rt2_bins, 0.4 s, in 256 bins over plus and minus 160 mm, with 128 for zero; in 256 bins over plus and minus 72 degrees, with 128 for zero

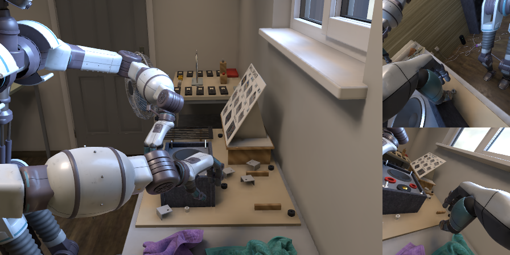R 680 -261 1036, 31 34 -89, 59 66 46, 40, tips 21 27 153, 33 88 155, 9 88 155. L 486 91 938, 1 0 -100, 35 94 0, 30, tips 21 -33 154, 34 -83 155, 9 -83 155. Base. Camera 657 -1186 1588, -2 93 -37, 100 1 -3

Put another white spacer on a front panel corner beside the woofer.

0 128 128 128 128 128 128 169 128 128 128 128 128 128 128 128 128 127 128 104 128 128 127 191 128 128 128 128 128 128 128 128 128 128 128 128
